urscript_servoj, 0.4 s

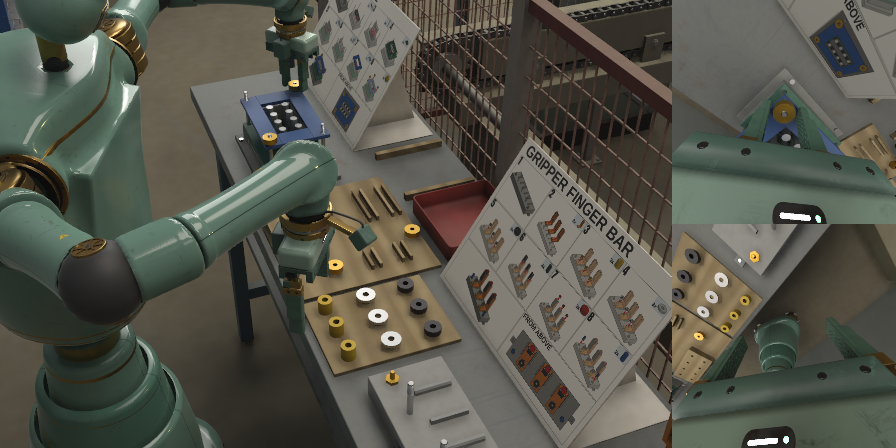R joints 120 49 -104 104 -110 110 -152, 472 -246 220, 0 -1 -100, -17 -98 1, 110. L joints 113 98 -105 105 123 -109 100, 345 550 120, 1 0 -100, 85 -53 1, 37. Torso joints 328. Base. Camera 607 -1144 1041, -8 79 -61, 100 9 -2
servoj([2.0989, 0.8539, -1.8166, 1.8152, -1.9227, 1.9165, -2.6581]) # right
rq_move(0) # right
servoj([1.9647, 1.7108, -1.8382, 1.8241, 2.1432, -1.9010, 1.7443]) # left
rq_move(169) # left
set_torso([0.328])
set_base([0.000, 0.000, 0.0000])

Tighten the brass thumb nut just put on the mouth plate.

servoj([2.1034, 0.8543, -1.8158, 1.8156, -1.9217, 1.9204, -2.6599]) # right
servoj([1.9487, 1.7093, -1.8159, 1.8209, 2.1548, -1.9100, 2.2643]) # left
set_torso([0.327])
set_base([0.000, 0.000, 0.0001])
